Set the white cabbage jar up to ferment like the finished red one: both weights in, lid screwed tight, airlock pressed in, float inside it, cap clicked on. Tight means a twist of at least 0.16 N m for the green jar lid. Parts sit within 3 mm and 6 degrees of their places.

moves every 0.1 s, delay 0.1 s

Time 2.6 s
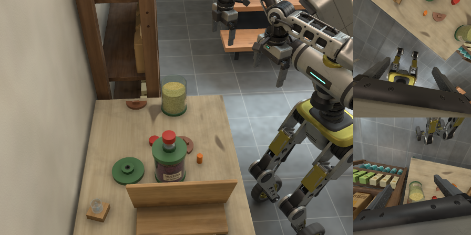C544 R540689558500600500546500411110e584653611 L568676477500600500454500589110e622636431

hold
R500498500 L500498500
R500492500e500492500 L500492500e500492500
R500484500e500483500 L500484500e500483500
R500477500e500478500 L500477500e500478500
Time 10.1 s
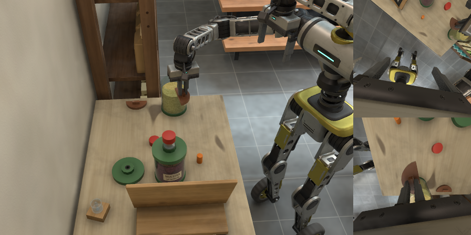C544 R499719511499600500403499475011e538684567 L568652477500600500454500589110e622612431

R492491558500511500500
R493500552500509500500
R495506541500507500500
R496511524501504500500
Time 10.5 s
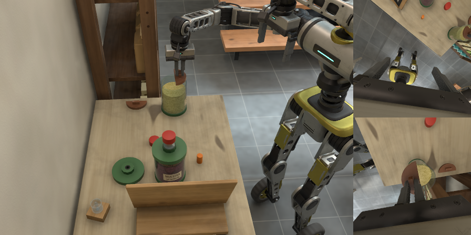C544 R496717534500600499400500491011e543678586 L568652477500600500454500589110e622612431

R498512510
R499510502
R500506500
R500503500
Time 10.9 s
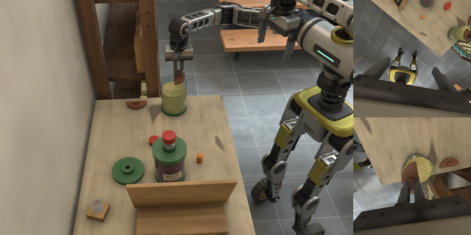C544 R496721539500600500400500493011e545679590 L568652477500600500454500589110e622612431

hold
hold
hold
R500508499
R500517498
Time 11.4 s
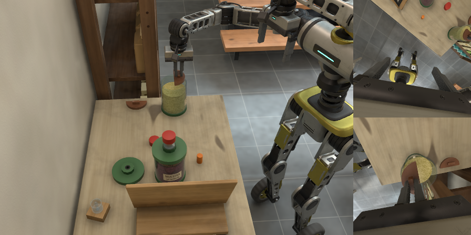C544 R496722539500600500400500493011e545679590 L568652477500600500454500589110e622612431

R500521499
R500521500
R500519500
R500516500
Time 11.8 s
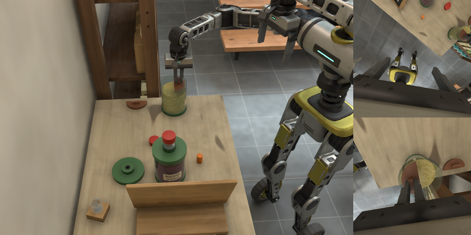C544 R496731538500600500400500493011e545682590 L568652477500600500454500589110e622612431

R500511500
R500506500
hold
hold
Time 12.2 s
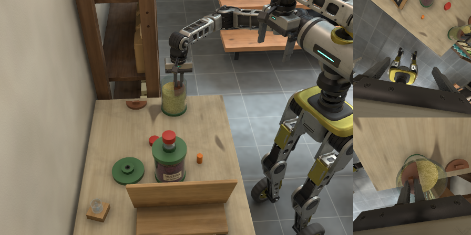C544 R495736538500600500400500493011e546684590 L568652477500600500454500589110e622612431

R501500500500500500510
R501500500500500500508
hold
hold
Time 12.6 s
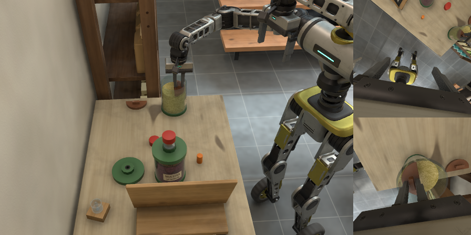C544 R496736538500600500400500493019e546684590 L568652477500600500454500589110e622612431

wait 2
R500488500
R500476501500501500500
R501470509500505500500
R503469520500511499500
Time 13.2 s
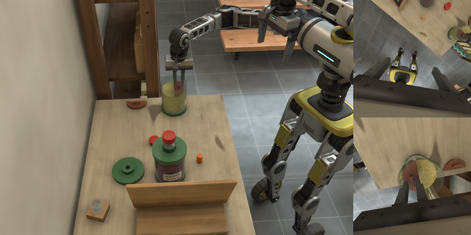C544 R496730539500600500400500494019e546682590 L568652477500600500454500589110e622612431

R505472536500520499500
R507478549500527500515
R508490553500529500500
R507499549500527500500
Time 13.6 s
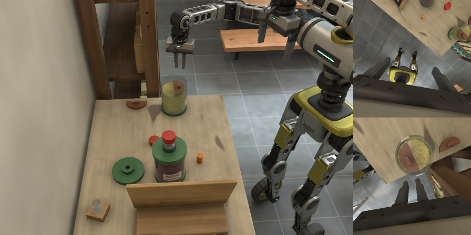C544 R498719553500600500402500522027e551677600 L568652477500600500454500589110e622612431

R505504538500519500500
R504504526500512500500
R502503514500506500500
R501501507500503500500
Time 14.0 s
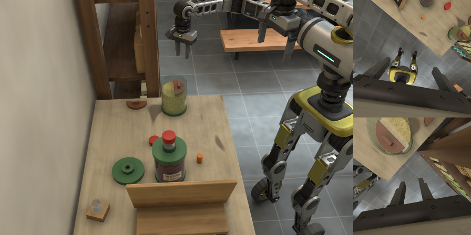C544 R500719570500600500414500550034e560675610 L568652477500600500454500589110e622612431

hold
hold
hold
B500500503
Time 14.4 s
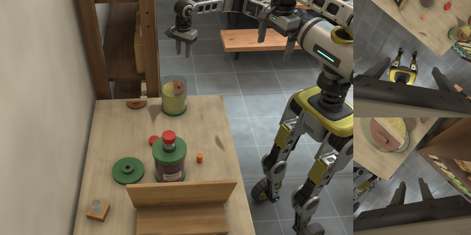C544 R501719572500600500415500553034e561674611 L568652477500600500454500589110e622612431

B500500511
R500500500 B500500524
R500500499 B500500537
B500500548
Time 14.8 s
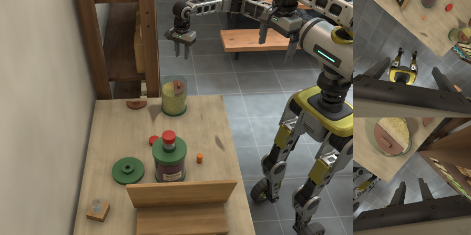C544 R499719567500600500413500549034e558674607 L570652474500600500451500587110e625612430

R500500498 L501500499 B500500557
B500500564
B500500570
R500500500500499500500 B500500575
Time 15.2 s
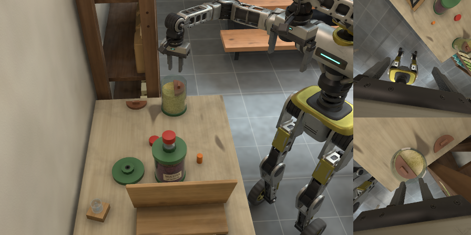C544 R491719541500600500406500534034e542675591 L577652462500600500437500578110e639612427

B500500577
L500500499 B500500575
R500500500 B500500572
B500500568
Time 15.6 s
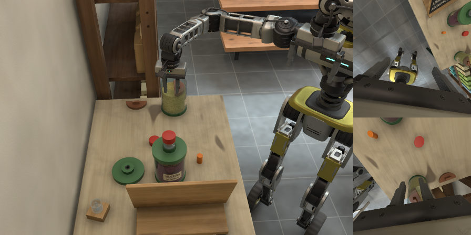C544 R489719504500600500401500511034e527675565 L590652447500600500421500561110e658612428

B500500561
B500500552
B500500542
R499500501 L499500501 B500500530
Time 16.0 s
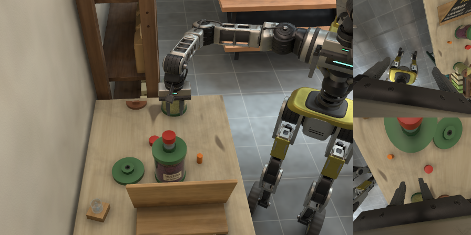C544 R493719475500600500400500492034e519675541 L603652437500600500411500545110e674612431

L499500501 B500500518
R499500502500501500500 B501500505
L499500501 B509500491
R500500501 B521500478
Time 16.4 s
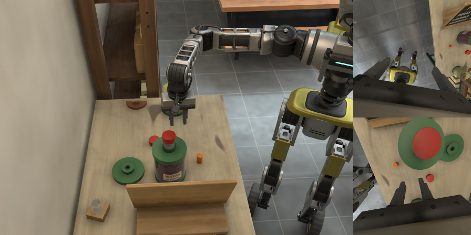C544 R495719466500600500401500486034e517675533 L608652435500600500408500540110e678612433

R499501499 B535499466
B546498456
R499501500 L498501499 B554497447
R499501501 B560497442
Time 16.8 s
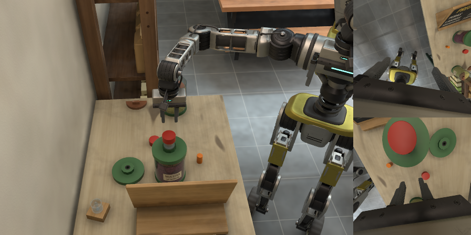C544 R485719468500600500400500496034e514674534 L595652427500600500412500548110e665612418

B562497439
L499500499 B562497439
B558497442
B551497449
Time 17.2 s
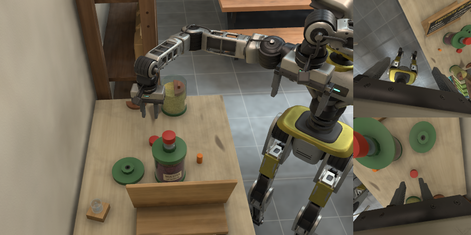C544 R467719475500600500401500514034e508674534 L567652414500600500423500563110e634612393

B542498458
B531499469
R501499500 B519499481
hold
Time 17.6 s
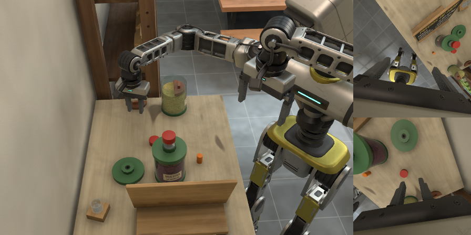C544 R455720482500600500404500528034e503674535 L546652408500600500432500573110e610612379

R501499500 L502499501
hold
L501500499
hold
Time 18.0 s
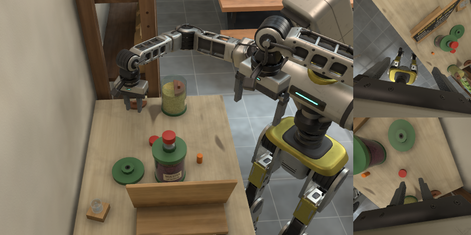C544 R455719483500600500404500529034e503675536 L545652409500600500433500574110e608612378

hold
hold
R498505510500504500500
R495512521500510500500
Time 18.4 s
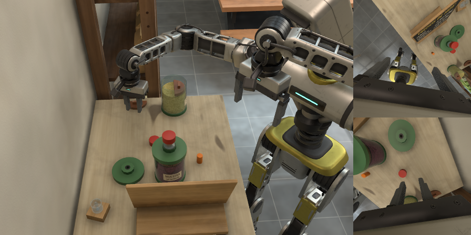C544 R454719483500600500404500529034e503675535 L544652408500600500433500574110e608612377

R493519534500518500500
R493523542500524500500
R493526547500528500500
R494527550500531500500
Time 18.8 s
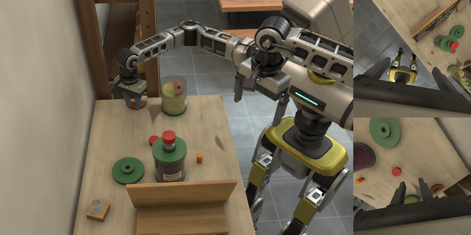C544 R452727496500600500414500551034e507673542 L544652408500600500433500574110e608612377

R495526551500532500500
R496526550500532500500
R496527549500532500500
R495528548500531501500
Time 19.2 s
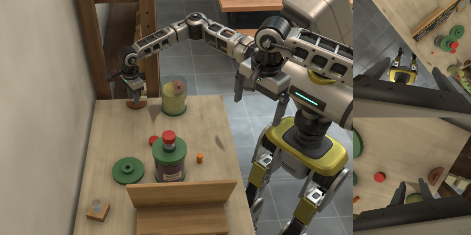C544 R450739518501600500448501585034e513669548 L544652408500600500433500574110e608612377

R494528545501528501500
R494526539501523500500
R496522527500515500500
R498517515500509500500
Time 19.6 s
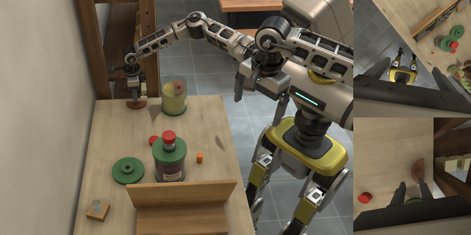C544 R447751538500600500487500599034e514670549 L544652408500600500433500574110e608612377

R499511506
R500506501
R500503500
R500501500500500500500
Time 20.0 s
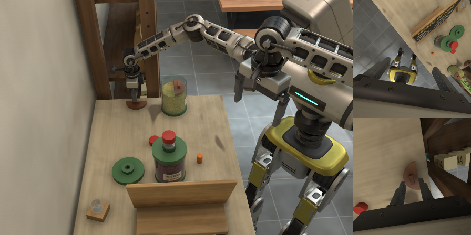C544 R447756542500600500496500600034e512672547 L544652408500600500433500574110e608612377

hold
hold
R501508499
R502515499
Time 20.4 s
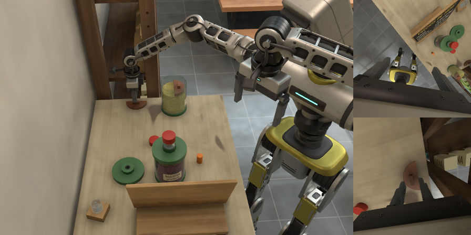C544 R447757542500600500496500600034e512672547 L544652408500600500433500574110e608612377

R502516499
R501513500
R500509500
R500505500
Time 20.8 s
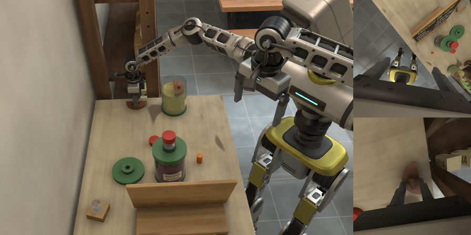C544 R447763541500600500496500600034e511674546 L544652408500600500433500574110e608612377

hold
hold
R499500500500500500466
hold
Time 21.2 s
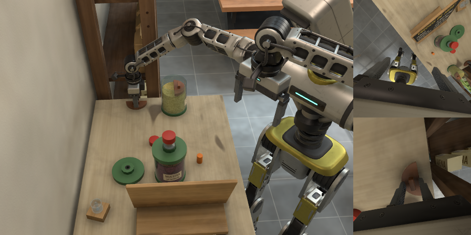C544 R447764541500600500496500600032e511675545 L544652408500600500433500574110e608612377

hold
hold
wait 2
R502488495500504500500
R505476488500509500500
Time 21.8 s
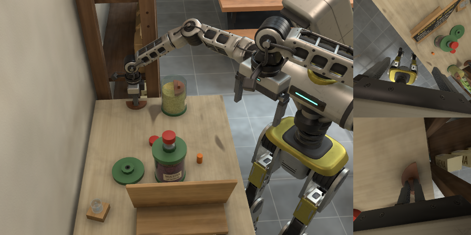C544 R447764541500600500496500600011e510675545 L544652408500600500433500574110e608612377

R510466476500518500500
R516462465500527500500
R520459462500532500500
R522458464500535500500e515489512
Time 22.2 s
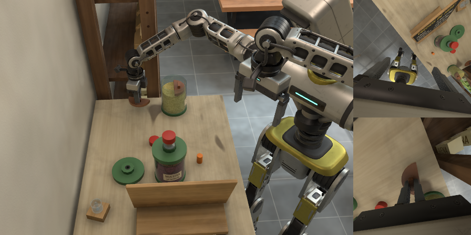C544 R452749529500600500527500596011e515668550 L544652408500600500433500574110e608612377

R524456471499536499500e514490510
R526455479499536499500e517488511
R530455492500536499500
R533456504500537500500
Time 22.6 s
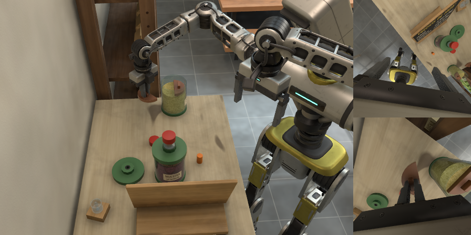C544 R463729518499600500572500569011e522662555 L544652408500600500433500574110e608612377

R538466522499536499500
R539477535499534499500e549478517
R534490538499529499500e546484513
R527501534500523499500e537489508
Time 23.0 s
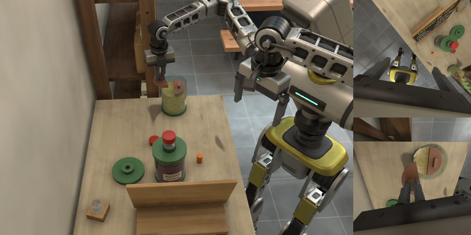C544 R479716529499600500597501524011e540653562 L544652408500600500433500574110e608612377

R516509522500514499500
R507512510500506500500
R502511503
R500507501
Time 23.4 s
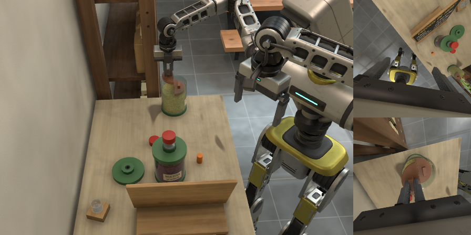C544 R485720537500600500600500506011e550650564 L544652408500600500433500574110e608612377

hold
hold
hold
R499509500
R498518500
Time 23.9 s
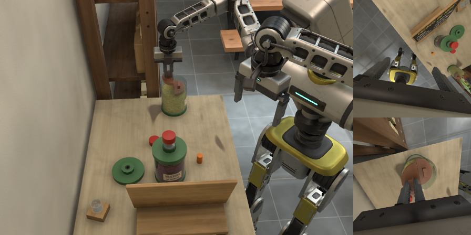C544 R485722537500600500600500506011e550650564 L544652408500600500433500574110e608612377

R498522500
R499521500
R501519500
R501517500
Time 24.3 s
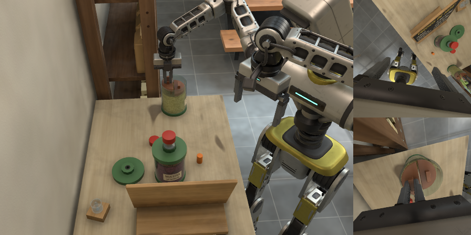C544 R484730537500600500600500506011e547651564 L544652408500600500433500574110e608612377

R500512500
R499506500
R500502500
hold
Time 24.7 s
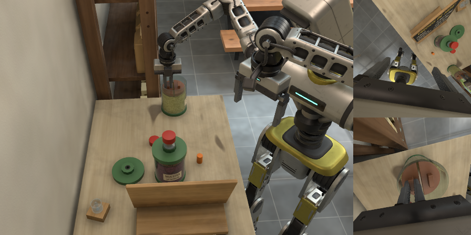C544 R484736537500600500600500506011e545652564 L544652408500600500433500574110e608612377

hold
R500500500500500500510
R500500500500500500508
hold
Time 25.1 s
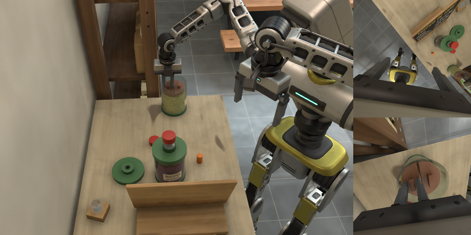C544 R484736537500600500600500506020e545652564 L544652408500600500433500574110e608612377

hold
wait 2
R500488500e506501502
R499475498500499500500
R496471488500494500500
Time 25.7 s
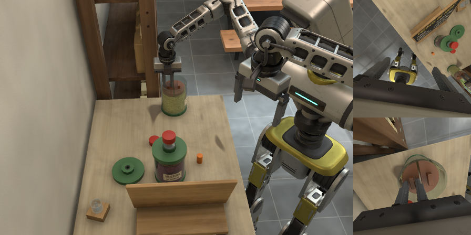C544 R484732537500600500600500507019e546652564 L544652408500600500433500574110e608612377

R491473475500487499500
R484481458500478499500
R479489446500471500540
R476496442500467500540
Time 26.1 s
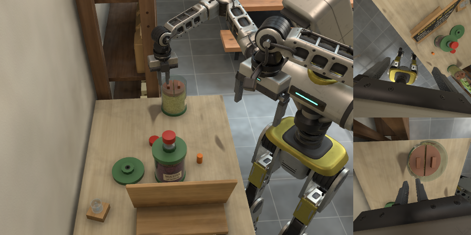C544 R479722523500600500595500531019e541653562 L544652408500600500433500574110e608612377

R476501442500465500540
R476507443500465500512
R477513446500465500500
R478518448500464501500
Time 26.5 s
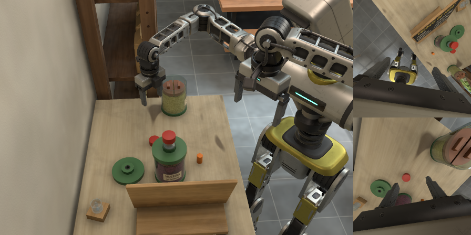C544 R469724498501600500566499575070e519664553 L544652408500600500433500574110e608612378

R478521450499464501500
R479525450499464500500e470527460
R479528450500464501500
R479530450500464501500
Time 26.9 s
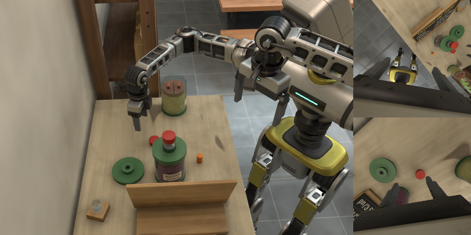C544 R459734476501600500518500598070e503678536 L544652408500600500433500574110e608612377

R480532450500465500500
R481533452499468501500
R483532457499473501500
R487528468500480501500
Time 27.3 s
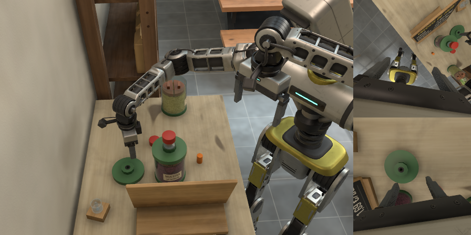C544 R451748455501600500468500595070e495688514 L544652408500600500433500574110e608612377

R491522480500487501500
R495514492499494501500
R498508498
hold
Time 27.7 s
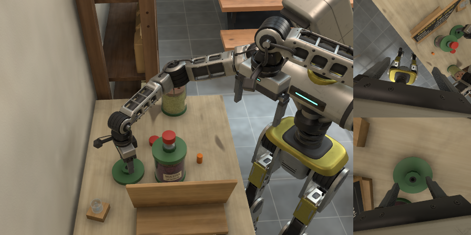C544 R448756447500600500453500588070e494692502 L544652408500600500433500574110e608612377

hold
hold
R500507501
R500514502
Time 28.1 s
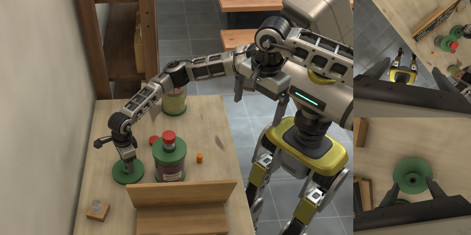C544 R448756447500600500453500588070e494692502 L544652408500600500433500574110e608612377

R500515501
R499511500
R500507500
R500504500
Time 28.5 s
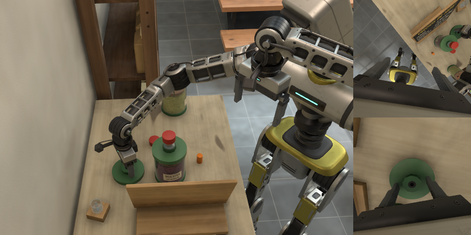C544 R447762448500600500453500588070e494694501 L544652408500600500433500574110e608612377

hold
hold
R500500500500500500460
R500500500500500500460
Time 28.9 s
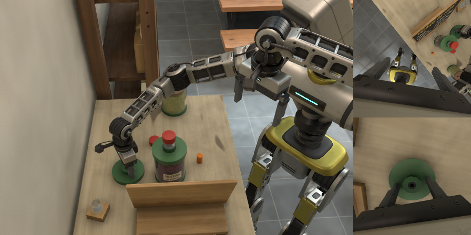C544 R447763448500600500453500588069e494695501 L544652408500600500433500574110e608612377

R500500500500500500460
R500500500500500500490
R500500500500500500490
R500500500500500500490
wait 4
R501488505501496500500
R502475512501491500500
